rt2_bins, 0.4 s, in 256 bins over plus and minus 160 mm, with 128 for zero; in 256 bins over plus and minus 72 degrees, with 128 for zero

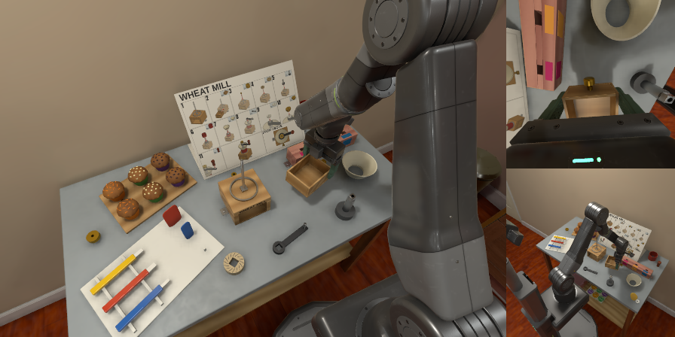R 535 -102 96, 0 0 -100, -94 -35 0, 90. Base. Camera 116 281 764, 58 -22 -79, -38 -93 -1

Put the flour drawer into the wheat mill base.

0 90 173 154 128 128 82 69 128 128 128
